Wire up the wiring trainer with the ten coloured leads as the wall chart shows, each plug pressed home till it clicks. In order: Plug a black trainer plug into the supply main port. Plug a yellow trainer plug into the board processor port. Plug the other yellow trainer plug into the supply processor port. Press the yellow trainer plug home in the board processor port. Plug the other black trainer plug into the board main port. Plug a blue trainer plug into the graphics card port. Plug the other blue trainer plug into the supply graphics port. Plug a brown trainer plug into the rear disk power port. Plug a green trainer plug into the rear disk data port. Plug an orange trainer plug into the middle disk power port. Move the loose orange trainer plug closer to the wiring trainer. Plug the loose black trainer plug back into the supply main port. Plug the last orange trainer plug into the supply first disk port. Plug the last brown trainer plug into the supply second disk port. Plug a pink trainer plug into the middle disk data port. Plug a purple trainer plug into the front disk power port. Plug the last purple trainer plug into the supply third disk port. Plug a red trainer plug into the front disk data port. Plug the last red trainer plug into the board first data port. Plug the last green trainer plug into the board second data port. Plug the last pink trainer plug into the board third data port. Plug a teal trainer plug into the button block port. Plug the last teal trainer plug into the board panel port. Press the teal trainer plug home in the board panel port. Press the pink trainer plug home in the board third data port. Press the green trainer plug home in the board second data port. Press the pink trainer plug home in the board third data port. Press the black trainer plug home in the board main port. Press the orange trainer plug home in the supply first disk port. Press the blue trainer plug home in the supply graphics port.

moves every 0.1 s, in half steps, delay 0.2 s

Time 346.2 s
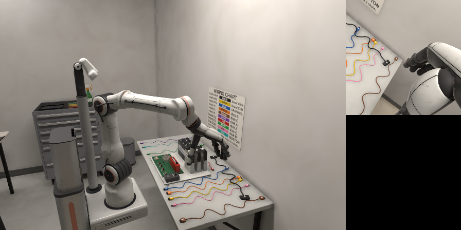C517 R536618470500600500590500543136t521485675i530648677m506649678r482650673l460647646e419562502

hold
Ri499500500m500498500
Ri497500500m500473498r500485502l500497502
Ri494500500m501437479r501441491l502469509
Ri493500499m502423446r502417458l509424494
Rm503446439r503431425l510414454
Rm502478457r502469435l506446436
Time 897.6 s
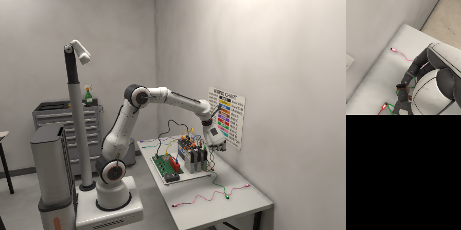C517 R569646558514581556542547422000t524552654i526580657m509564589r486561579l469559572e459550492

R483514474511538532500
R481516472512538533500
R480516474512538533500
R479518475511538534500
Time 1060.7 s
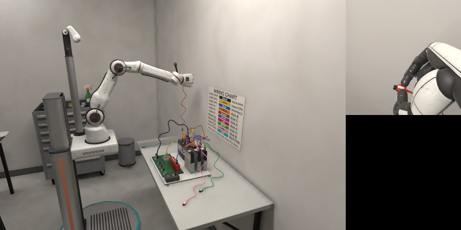C517 R522558713478520595597503522000t524550655i526580657m509564589r485561579l469559572e409526609

hold
hold
hold
hold
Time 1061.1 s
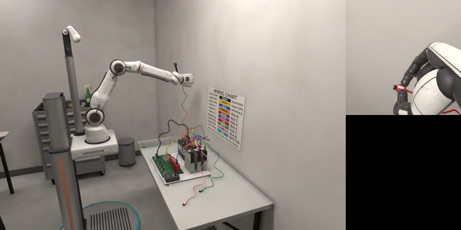C517 R522558713478520595597503522000t524550655i526580657m509564589r485561579l469559572e409526609

hold
hold
hold
hold
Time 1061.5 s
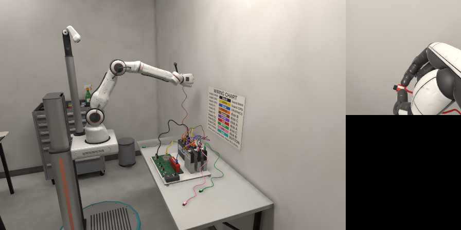C517 R522558713478520595597503522000t524550655i526580657m509564589r485561579l469559572e409526609

hold
hold
hold
hold
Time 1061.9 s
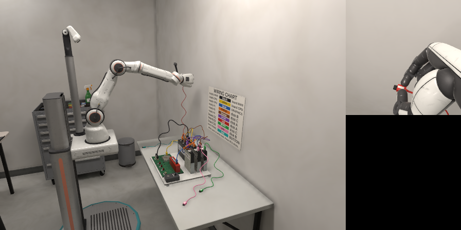C517 R522558713478520595597503522000t524550655i526580657m509564589r485561579l469559572e409526609

hold
hold
hold
hold
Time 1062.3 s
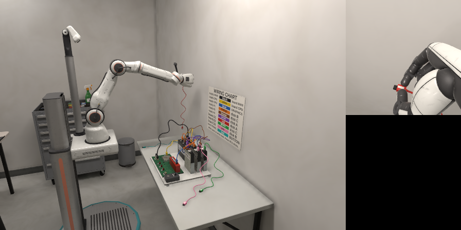C517 R522558713478520595597503522000t524550655i526580657m509564589r485561579l469559572e409526609

hold
hold
hold
hold
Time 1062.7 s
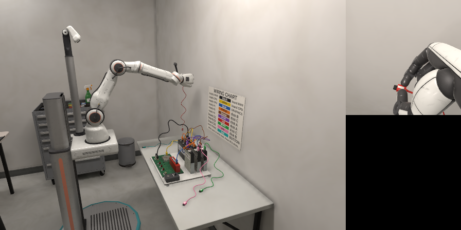C517 R522558713478520595597503522000t524550655i526580657m509564589r485561579l469559572e409526609

R495488496
R493478492
R490468490500502500500
R490464490
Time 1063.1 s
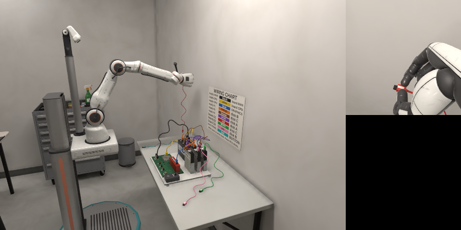C517 R522556713478520595597503522000t524550655i526580657m509564589r485561579l469559572e409526609

R489456488
R487448484498502499500
R485442480
R482436478500502500500
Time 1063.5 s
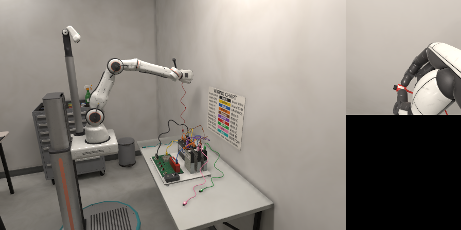C517 R520549711479520596598504521000t524550655i526580657m509564589r485561579l469559572e406524607

R483430474
R479422468500502500500
R479420455500504500500
R478422444500504500500
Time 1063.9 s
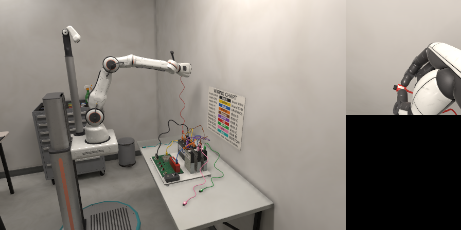C517 R517535706481520596598504519000t524550655i526580657m509564589r485561579l469559572e400521605

R479424430500504500500
R480432423499504502500
R480440413500504500500
R483446405500504500500
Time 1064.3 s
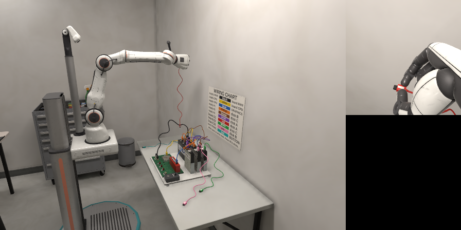C517 R513520695484520597599504515000t524550655i526580657m509564589r485561579l469559572e391518600

R486454399500504500500i504482489
R487462400498502499500
R490468397498504499500
R492472394500504500500
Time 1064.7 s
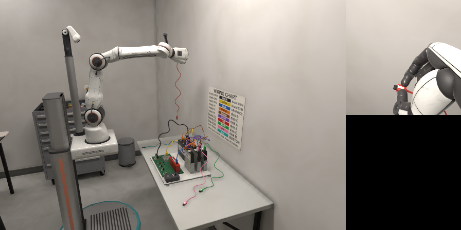C517 R510508673489520597599505510000t524550655i526580657m509564589r485561579l469559572e384516596

R495476394500504500500
R498480393500504500500
R499486395500506500500
R501492393500506500500
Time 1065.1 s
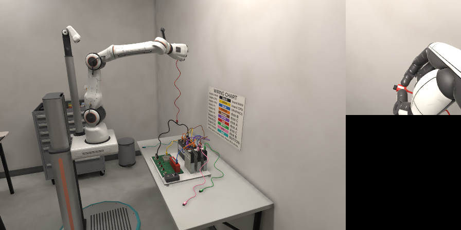C517 R509502650494520598600505506000t524550655i526580657m509564589r485561579l469559572e380516593

R502494392501506498500
R503498393501506498500
R503504393500508500500
R505508391500508500500
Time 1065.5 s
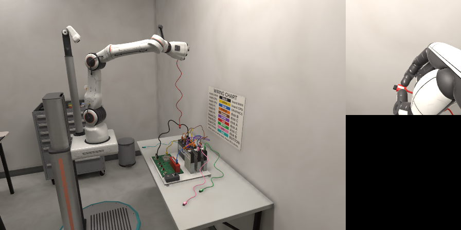C517 R510500627500520598600504500000t525550655i526580657m509564589r485561579l469559572e380516591

R503512393500508500500
R503514393500508500500
R499518395500510500500
R499522395501510498500
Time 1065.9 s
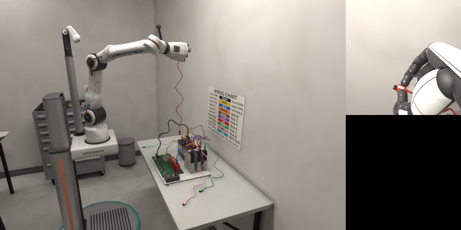C517 R512502604507520598600505492000t525550655i526580657m509564589r485561579l469559572e383516587

R495524397498510499500
R494530398498510499500
R491532399498510499500
R490536400497510500500
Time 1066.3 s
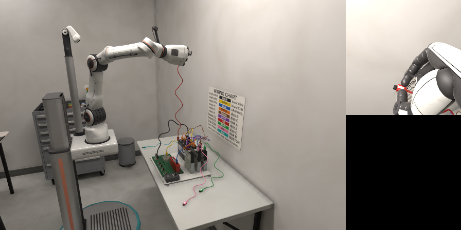C517 R512507581515521597599504484000t525550655i526580657m509564589r485561579l469559572e386517582

R487540403496510502500
R486548405496512502500
R485554409494512501500
R484560414494512501500
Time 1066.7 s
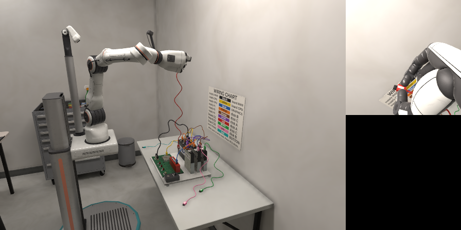C517 R511514562522523595597504477000t525550655i526580657m509564589r485561579l469559572e388519576

R484566424494510501500
R484574431494510501500
R485578442493510502500
R486580450493508502500
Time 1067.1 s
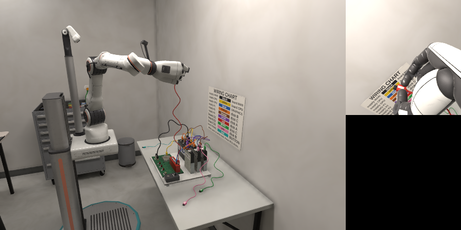C517 R508527543530526592595504468000t525550655i526580657m509564589r485561579l469559572e389521571

R487578459493508502500
R491574467495506503500
R490568474492506504500
R491562480493506502500
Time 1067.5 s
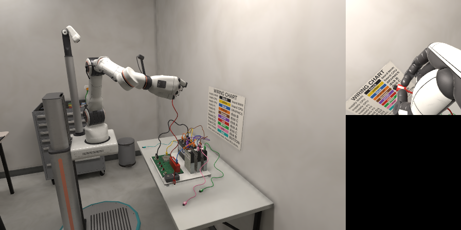C517 R506545531535530588592503462000t525550655i526580657m509564589r485561579l469559572e389522567

R491556483493504502500
R491550485495504503500
R493542487495504503500
R495534491
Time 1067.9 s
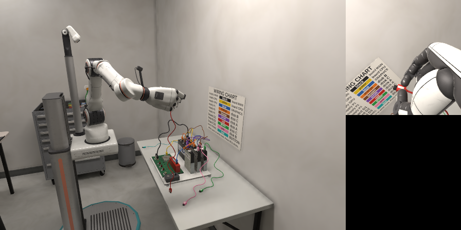C517 R504560525538535585591503458000t525550655i526580657m509564589r485561579l469559572e389523565

R495526493496502502500
R495520496
R497510500
hold
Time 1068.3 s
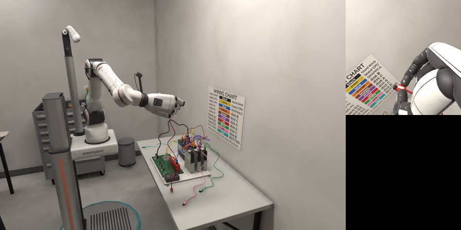C517 R504567522540537584590503456000t525550655i526580657m509564589r485561579l469559572e390523563

hold
R499498502
hold
hold
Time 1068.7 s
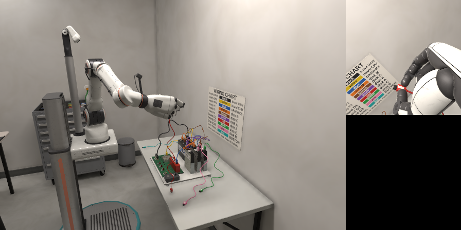C517 R503569522540538584590503456000t525550655i526580657m509564589r485561579l469559572e390523563

R499498504
R499500507
hold
hold
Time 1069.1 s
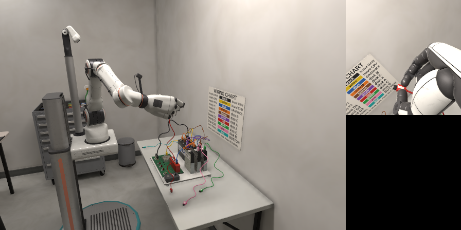C517 R504569522540538584590504456000t525550655i526580657m509564589r485561579l469559572e390523563

hold
hold
hold
hold
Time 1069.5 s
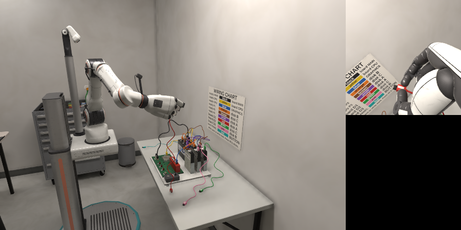C517 R504569522540538584590504456000t525550655i526580657m509564589r485561579l469559572e390523563

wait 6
R497498500
R498498499
R499498494500502500500
R499500492
R499500489500502500500
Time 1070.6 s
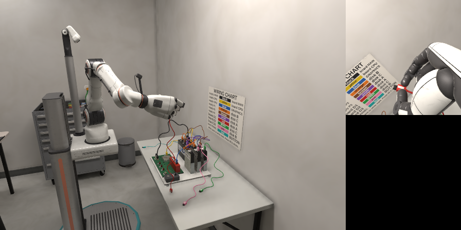C517 R503569522540538584590503456000t525550655i526580657m509564589r485561579l469559572e390523563

R500502484497502500500
R499502479497504500500
R500502474
R500502472500504500500
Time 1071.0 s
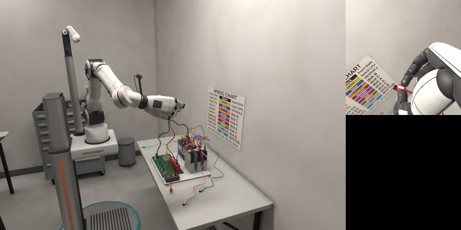C517 R504570519541539583589504455000t525550655i526580657m509564589r485561579l469559572e390524562

R501504467499506502500
R500502464497506500500
R501504460497506500500
R501504457497508500500
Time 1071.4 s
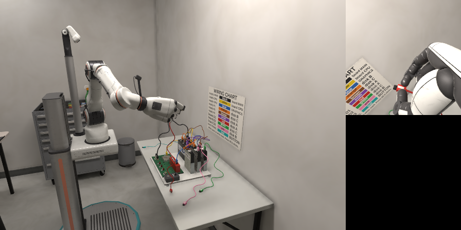C517 R504571512543539581588504452000t525550655i526580657m509564589r485561579l469559572e391526558

R500504459
R499502476498504499500
hold
hold
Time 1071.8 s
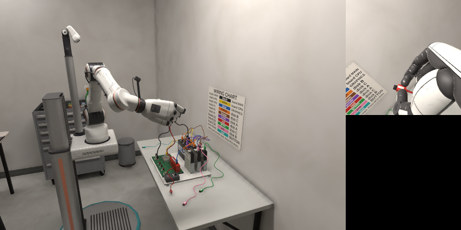C517 R505572502546541579586503448000t525550655i526580657m509564589r485561579l469559572e393529554

hold
hold
hold
hold
